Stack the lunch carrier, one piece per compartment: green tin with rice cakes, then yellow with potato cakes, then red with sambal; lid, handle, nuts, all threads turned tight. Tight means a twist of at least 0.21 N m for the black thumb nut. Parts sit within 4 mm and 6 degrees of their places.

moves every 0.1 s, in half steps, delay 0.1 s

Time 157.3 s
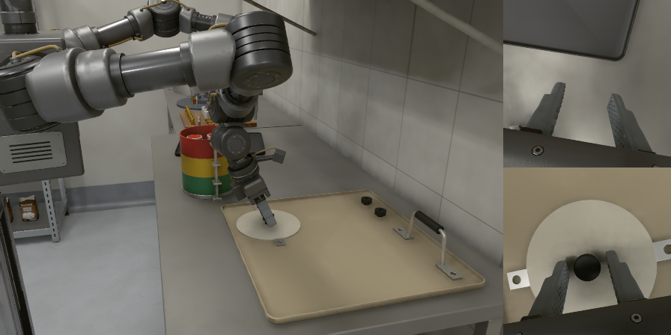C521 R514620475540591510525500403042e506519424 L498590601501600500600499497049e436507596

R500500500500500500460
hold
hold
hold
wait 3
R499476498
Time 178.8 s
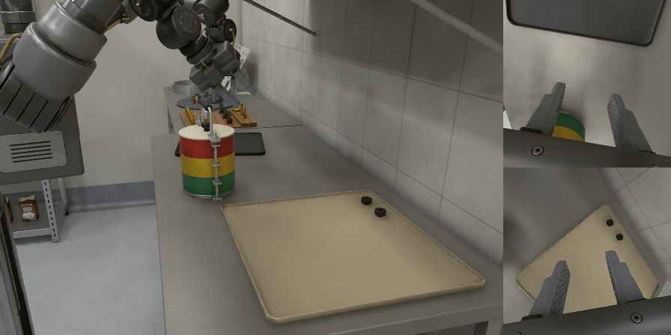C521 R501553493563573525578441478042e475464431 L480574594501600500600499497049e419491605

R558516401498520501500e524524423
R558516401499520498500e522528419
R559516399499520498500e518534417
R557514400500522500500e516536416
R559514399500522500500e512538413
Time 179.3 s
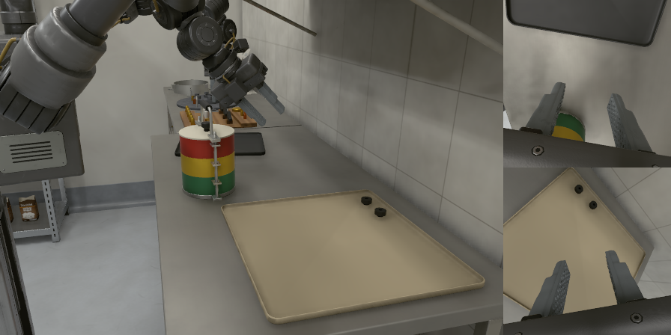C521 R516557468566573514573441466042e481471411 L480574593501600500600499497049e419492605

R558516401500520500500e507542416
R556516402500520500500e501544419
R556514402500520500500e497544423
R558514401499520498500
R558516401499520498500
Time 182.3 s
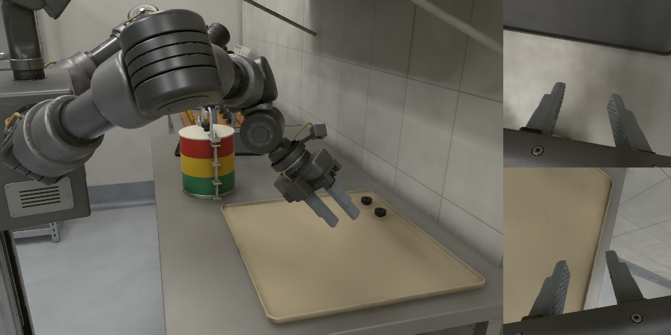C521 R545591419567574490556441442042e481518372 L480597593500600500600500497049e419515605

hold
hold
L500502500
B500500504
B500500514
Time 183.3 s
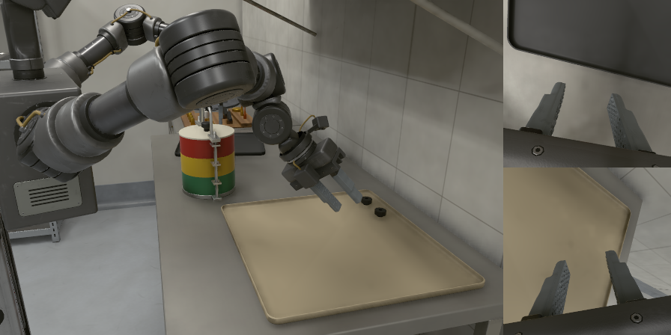C521 R551591439568573498562441449042e492518386 L465597605500600500600500509049e404515610

L498500501 B500500575
R498500501 B500500577
B500500575
B500500571
R499500498 B500500563
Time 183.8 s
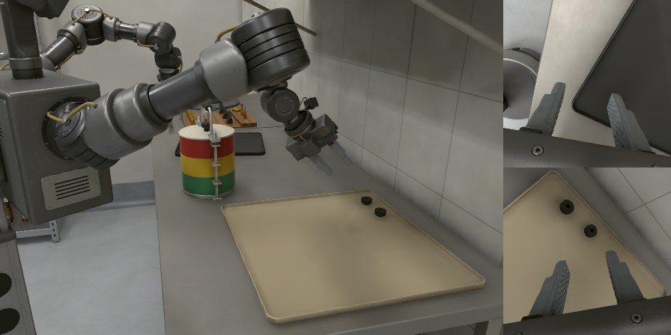C521 R554591489566573516574441468042e512518422 L427597626500600500594499535049e367515614

B500500553
B500500541
R501500497 L503498496 B500500527
R502500495 L504498498
L505498497
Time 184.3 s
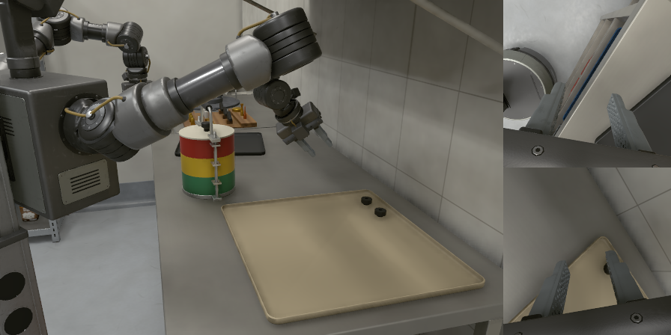C521 R549591521562573527578440481042e520518448 L400597633501600500586499551049e343515611

hold
hold
hold
hold
R502482499498502501500
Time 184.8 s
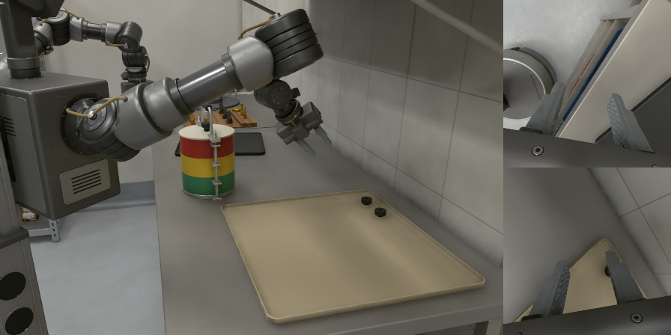C521 R549591521562573527578441481042e520518448 L401596633500600500586499551049e343515611

R508470494498504505500
R525492483493516517500
R543530469488526529500
R554556466487534536500
R556562465490536539500
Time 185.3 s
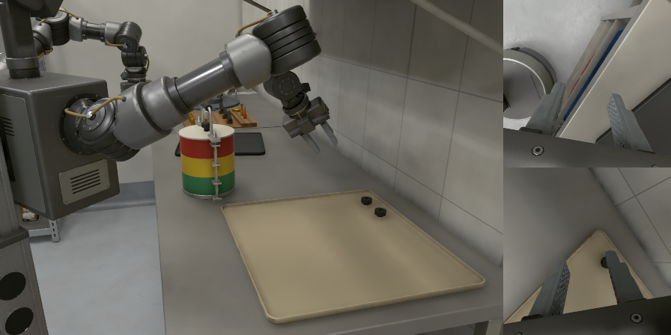C521 R554590518556581518582448476042e520517448 L400596633501600500586499551049e343515611

R552562465493538539500
R550560466496538540500
R549558468499538538500
R552558469502540539500
R549552473505538536500
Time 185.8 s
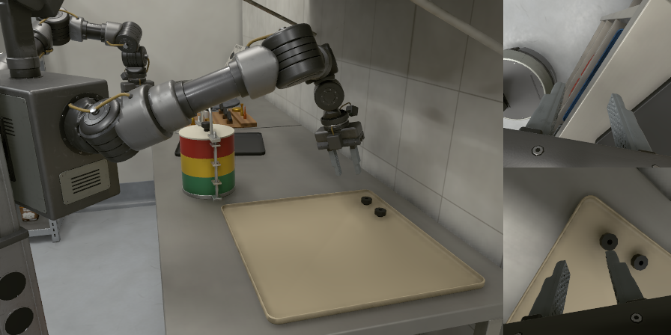C521 R568606509526596499584477450042e523525457 L400596633500600500586499551049e343515611

R543546478506534530500
R532534484507526523500
R521522489505520515500
hold
hold
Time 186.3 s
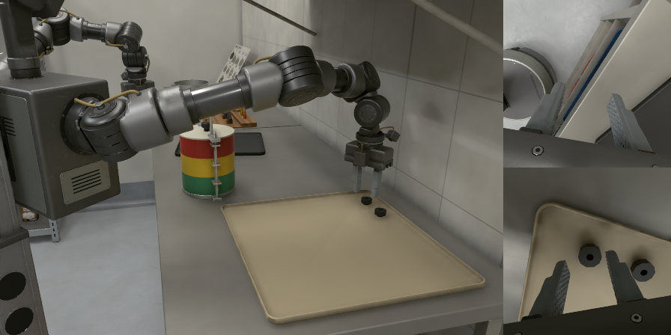C521 R577616504500600500570500429042e525536470 L401596633500600500586499551049e343515611

R499498498
hold
R502500499
hold
hold
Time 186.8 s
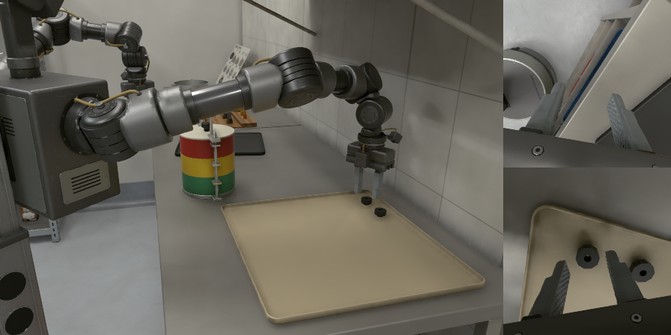C521 R577617504500600500569500428042e526537471 L401596633500600500586499551049e343515611

R500510500
R500522500
R502528499
R502522499
R500512500
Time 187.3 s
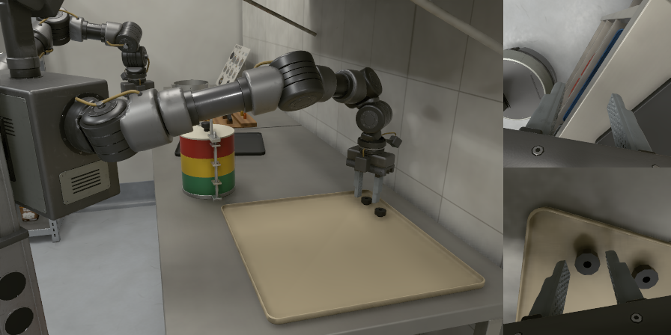C521 R578620504500600500569500428042e526539471 L401596633500600500586499551049e343515611

hold
hold
R500500500501500502460
R500500500501500502460
R500500500500500500461
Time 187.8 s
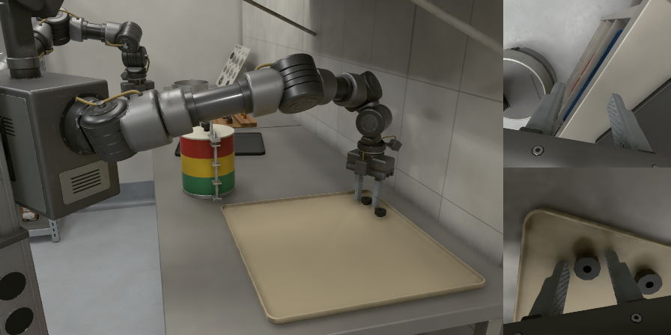C521 R578622504500600500569500428039e526540471 L400596633500600500586499551049e343515611

hold
hold
hold
R495480507500498500500
R487462518500492500500
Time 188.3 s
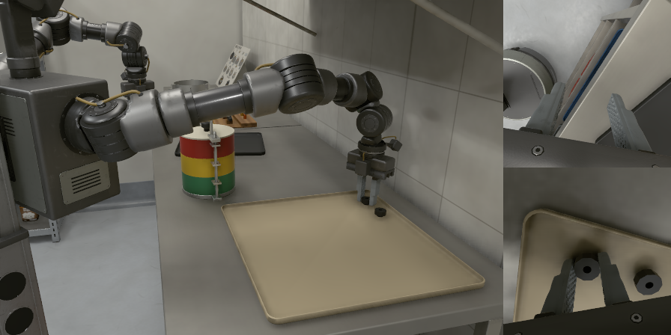C521 R578622504500600500569500428026e526540471 L401596633500600500586499551049e343515611

R465462547497480499500
R446476574496468497500
R434486592496462496500
R432484592498460496500
R431480589498460496500
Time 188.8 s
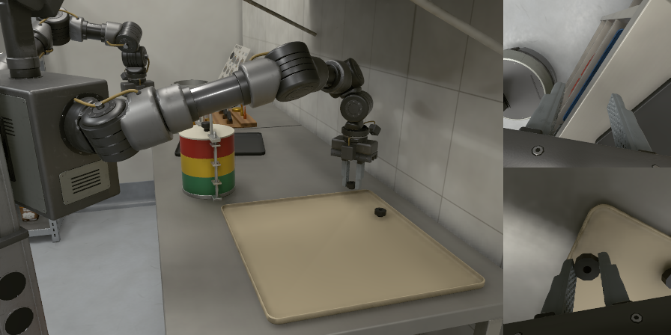C521 R568615517502600498582497443026e524533476 L400596633500600500586499551049e343515611

R428476583500462496500
R423472582502462495500
R421468578502462495500
R420466572502464495500e472462534
R418462568503464496500
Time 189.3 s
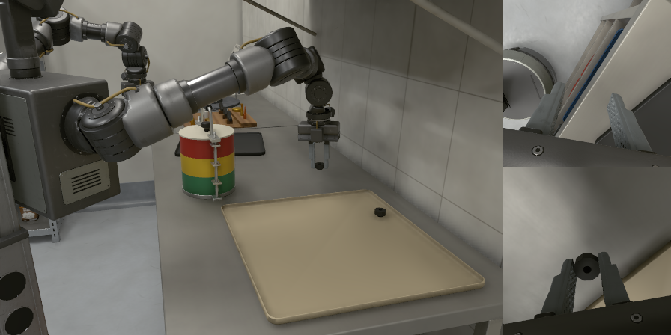C521 R549609539507600499596493475026e518526485 L401596633500600500586500551049e343515611

R414460564503464496500
R409458559503464496500
R405458552503464496500
R404456546501464497500
R403456538502464499500
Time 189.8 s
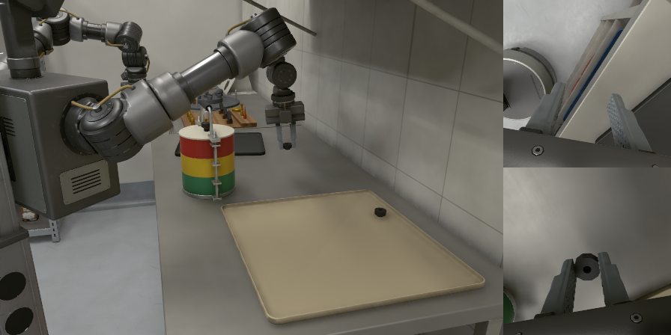C521 R527599555511599504599489506026e511517492 L401596633500600500586500551049e343515611

R399454531502466499500
R396452521500466500500
R397450514499466503500e462456510
R394450504497466504500
R395450492496466504500e457448499
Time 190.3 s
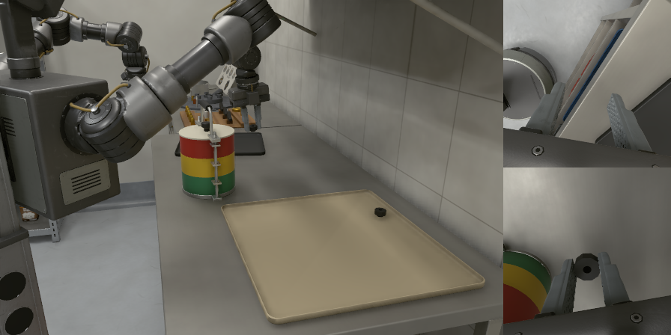C521 R501587562510599508592488536026e502507496 L401596633500600500586500551049e343515611

R399450482494468505500e453444492
R401448472493470508500e458448488
R408450464491474509500e466460486
R418454461489478510500
R441466467490484507500
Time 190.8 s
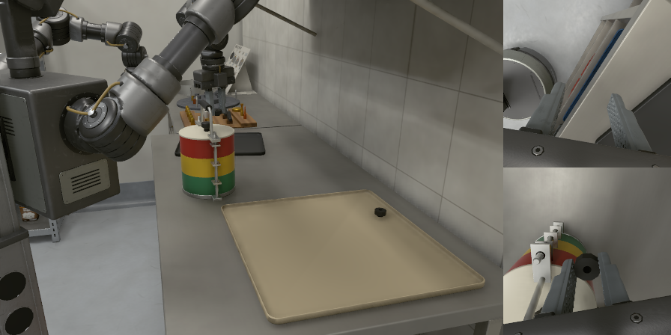C521 R475574557504600505579494561026e492494494 L400596633500600500586499551049e343515611

R461476477494490505500
R480488488
R494496496498498501500
hold
hold
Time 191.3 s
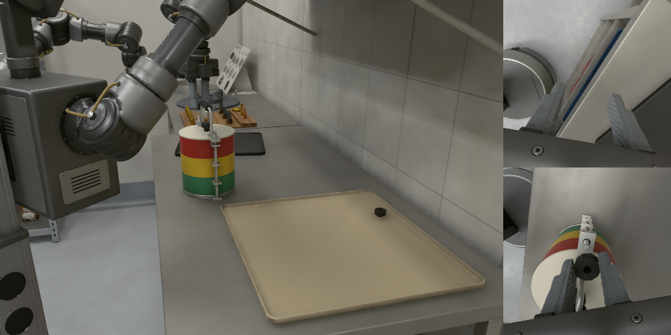C521 R466569552500600500574500567026e489491492 L401596633500600500586499551049e343515611

hold
R496512504
R491524509
R491528509
R496524506
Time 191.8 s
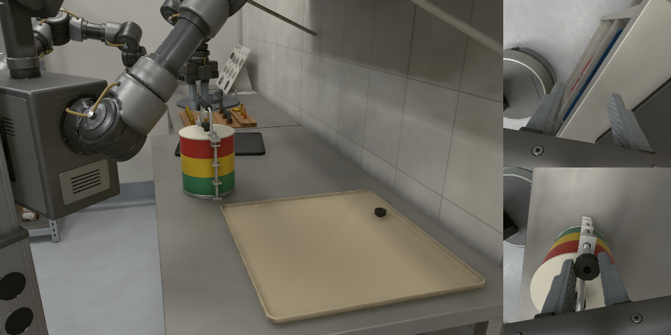C521 R465571553500600500574500568026e489492494 L401596633500600500586499551049e343515611

hold
hold
R499500498
hold
hold
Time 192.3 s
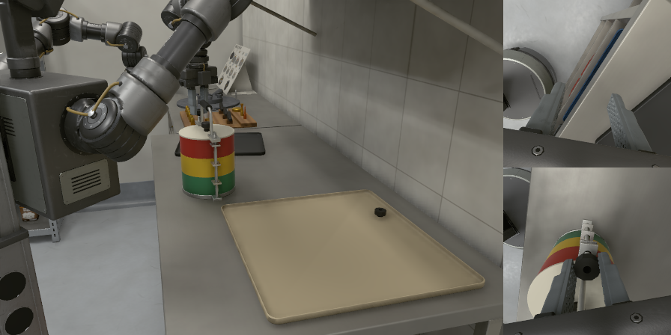C521 R464574553500600500574500568026e489494496 L401596633500600500586499551049e343515611

R501502502
R501504502
R500508500
R500510500
R500510500
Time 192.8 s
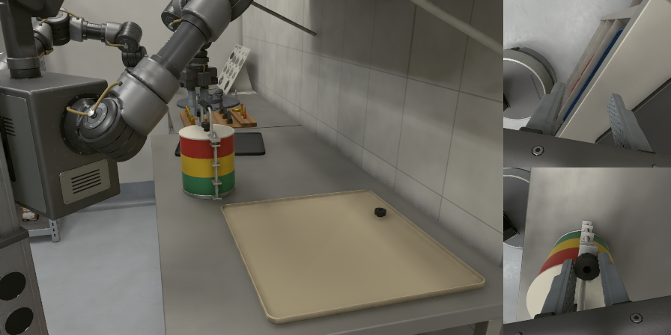C521 R464575554500600500574500568025e490494496 L401596633500600500586499551049e343515611

R500510500
R500510500
R500510500
R500506500
hold
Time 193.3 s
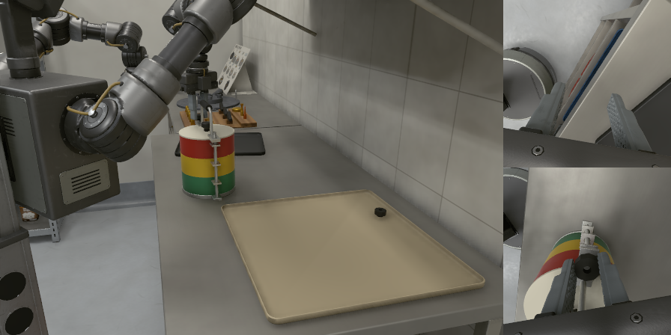C521 R464578554500600500574500567025e491496497 L400596633500600500586499551049e343515611

hold
R500500500
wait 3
R500502500500540500508
R501504502500580500500
R501504502500602500500e502504504
R500504500500602500500e496494497
R500504500500602500500
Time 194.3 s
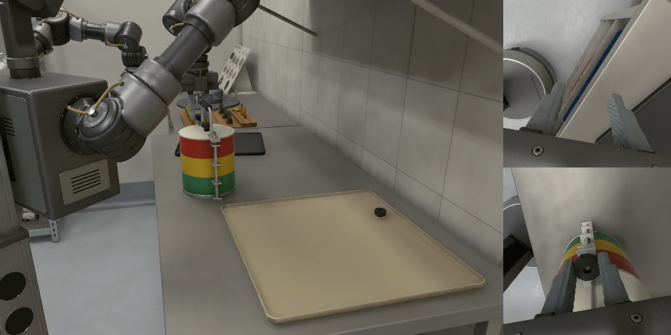C521 R464578554500600500596500529026e492497497 L400596633500600500586499551049e343515611

R500504500500604500500
R498504501500602500500e496498500
R498504501500588500510
R498502501500518500506e492490497
R498502501498438501500
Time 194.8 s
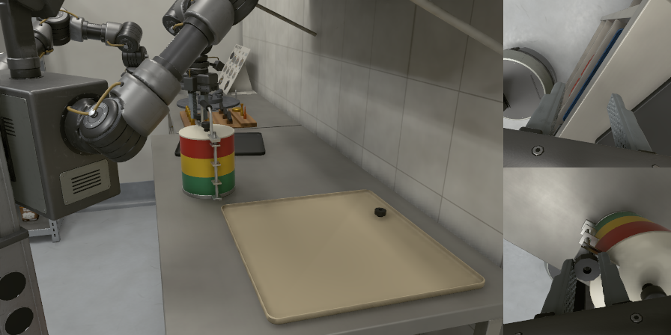C521 R465578554500600500584500446026e491496497 L401596633500600500586499551049e343515611

R500502500500394500500
R500500500500384500500e487486493
R500498500500382500500
R499498498500384500500
R499500498500384500500e487484491
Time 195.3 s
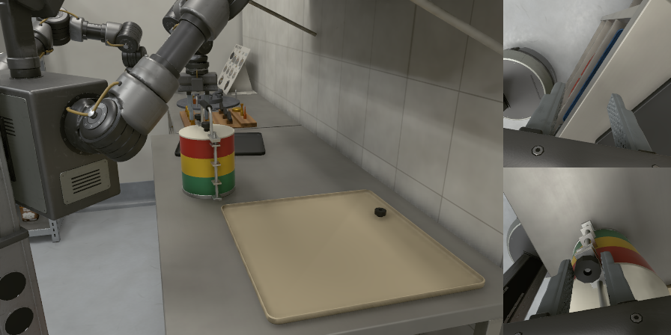C521 R464578554500600500597500522032e488493496 L401596633500600500586500551049e343515611

R500500500501382502500
R500500500500382500500
R500498500500390500500
R502500499500430500500
R502498499501478502492
